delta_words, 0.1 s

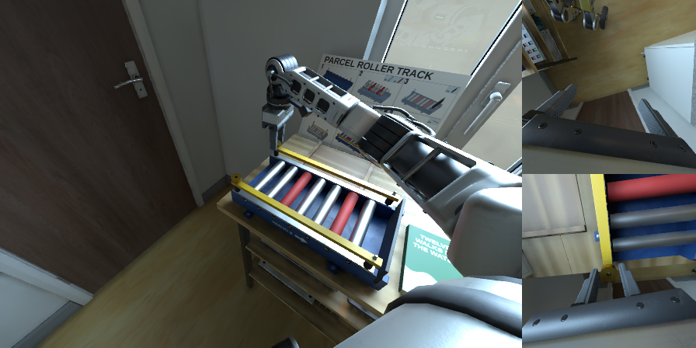R 49 347 509, 0 100 0, -49 0 -87, 35. L -428 108 84, 0 100 0, -92 0 -39, 110. Base. Head -23 44. Camera 448, 0 69 73, 100 0 0

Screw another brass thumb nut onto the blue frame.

R right 0 tipaway 0 open 5 L right 0 B500500500 E500500
